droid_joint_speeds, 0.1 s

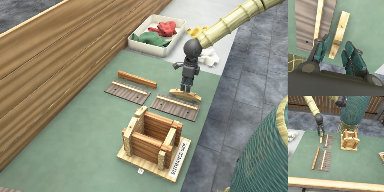R joints 144 53 20 127 -76 -57 38, 567 -341 93, -1 0 -100, 22 -98 0, 46. Torso joints 613. Base. Camera 231 499 880, 42 -57 -70, -81 -59 -1

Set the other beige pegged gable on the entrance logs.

[-0.01, -0.01, 0.01, -0.01, 0.01, 0.00, 0.00, 0.59, 0.000, 0.000, 0.000, 0.00]
